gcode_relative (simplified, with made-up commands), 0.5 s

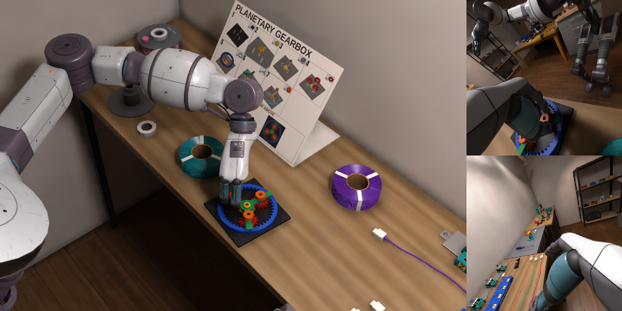R 647 -412 274, 77 14 -62, 16 -99 -2, 119, tips 21 -14 152, 30 130 154, 6 130 155. L 679 209 52, 2 -1 -100, 47 89 0, 14, tips 22 -40 153, 34 -76 155, 8 -75 153. Base. Camera 318 -625 1143, 27 63 -72, 92 -39 0

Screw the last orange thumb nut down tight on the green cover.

T2 G91 G1 X0.3 Y-2.1 Z0.2 A0.4 B0.4 C-57.3 S1.0
T2 M100 (thumb) -1.0 13.3 3.9
T2 M100 (index) 1.4 -7.5 2.2
T2 M100 (middle) 0.0 -5.0 2.0
